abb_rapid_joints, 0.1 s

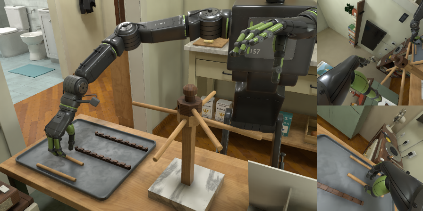R joints 69 75 -92 61 96 -32 0, 492 -627 869, -3 0 -100, 97 -26 -3, 23, tips 15 28 125, 24 65 126, 7 66 126, -10 40 66, -21 39 59. L joints -66 146 81 111 50 -28 45, 515 -57 1225, 55 -34 -76, -30 77 -56, 96, tips 15 12 123, 21 -106 124, 4 -106 125, -13 -107 122, -28 -104 102. Torso joints 458. Base. Camera 1123 -86 1430, -84 -27 -46, -29 96 -3
T_ROB_R: MoveAbsJ [68.5,75.0,-91.8,60.8,95.8,-32.0,0.0], vmax, fine, tool0;
T_ROB_R: g_MoveTo 22.6;
T_ROB_R: Set_thumb [15.1,27.9,124.8];
T_ROB_R: Set_index [23.8,65.2,126.0];
T_ROB_R: Set_middle [6.6,65.7,125.6];
T_ROB_R: Set_ring [-10.0,40.5,65.6];
T_ROB_R: Set_little [-21.2,39.0,59.2];
T_ROB_L: MoveAbsJ [-66.0,146.3,81.4,110.9,49.9,-28.3,44.7], vmax, fine, tool0;
T_ROB_L: g_MoveTo 96.0;
T_ROB_L: Set_thumb [15.0,12.0,123.1];
T_ROB_L: Set_index [21.1,-105.7,124.2];
T_ROB_L: Set_middle [4.0,-106.2,125.3];
T_ROB_L: Set_ring [-12.6,-106.9,121.5];
T_ROB_L: Set_little [-28.2,-104.4,102.2];
Set_torso [457.8];
Set_base [0.0,0.0,0.0];

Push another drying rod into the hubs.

T_ROB_R: MoveAbsJ [66.2,73.8,-91.9,59.5,96.9,-29.7,-0.6], vmax, fine, tool0;
T_ROB_R: g_MoveTo 22.8;
T_ROB_R: Set_thumb [15.0,27.9,124.8];
T_ROB_R: Set_ring [-10.0,40.1,66.0];
T_ROB_R: Set_little [-21.1,39.6,58.5];
